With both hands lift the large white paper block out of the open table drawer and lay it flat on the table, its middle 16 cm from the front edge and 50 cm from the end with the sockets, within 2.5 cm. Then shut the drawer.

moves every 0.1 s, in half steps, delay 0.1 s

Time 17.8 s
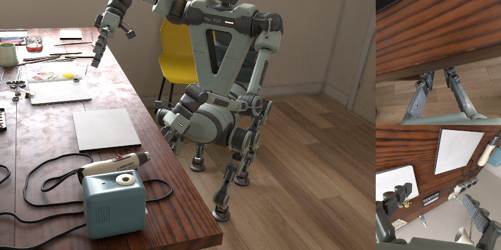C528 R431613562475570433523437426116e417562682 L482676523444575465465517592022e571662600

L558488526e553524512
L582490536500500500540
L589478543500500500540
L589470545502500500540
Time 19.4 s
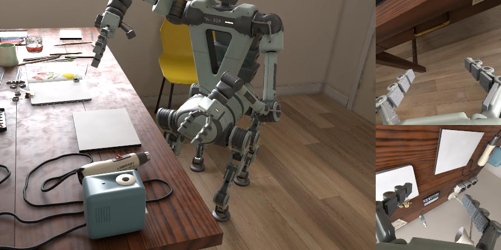C528 R431613562475570433523437426116e417562682 L510668536443574465466518592116e593671608

hold
hold
hold
hold
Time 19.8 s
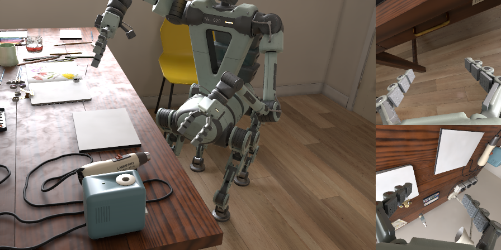C528 R431613562475570433523437426116e417562682 L510668536443574465466517592116e593671608

done
